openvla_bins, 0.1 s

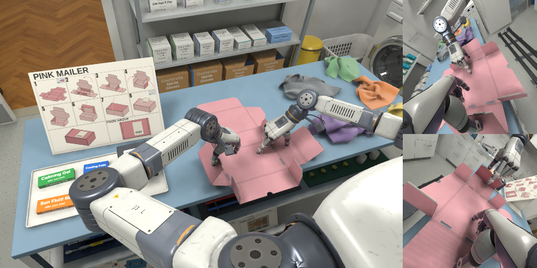R 271 52 1072, -1 67 74, -94 23 -23, 74, tips 16 -14 122, 16 107 123, 6 44 74, -10 40 66, -21 39 59. L 79 75 934, -6 70 71, -80 39 -45, 53, tips 15 0 124, 15 -92 125, 6 -44 74, -10 -41 66, -21 -39 60. Base. Camera 833, 1 -68 -74

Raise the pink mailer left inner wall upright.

128 128 128 128 128 128 156 128 128 128 127 127 128 128 128 128 128 128 128 128 128 128 138 125 130 123 123 133 131 128 127 129 128 128 128 128 128 128 128 128 128 128 128 128 128 128 128
